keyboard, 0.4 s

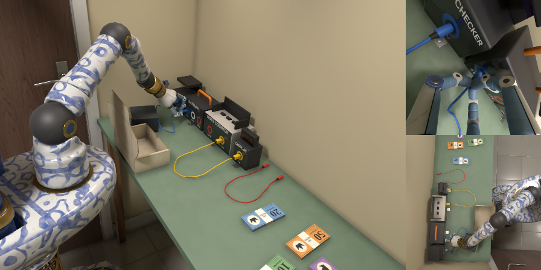R -52 697 1338, 60 72 34, 74 -33 -59, 1, tips 0 -11 133, 4 1 130, -9 5 134. Base. Camera 745, 3 52 85, 100 -6 0

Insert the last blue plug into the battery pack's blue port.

> d8 w5 z2
